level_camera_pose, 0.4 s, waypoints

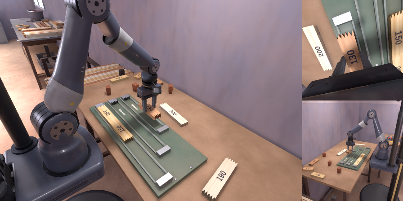R 3 498 703, 1 100 0, -81 1 -59, 44. Base. Camera 590, 1 54 84, 100 -2 0
R501625426501600500419501441044 B500500500

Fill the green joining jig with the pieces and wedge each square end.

R478625436501600500420501440034
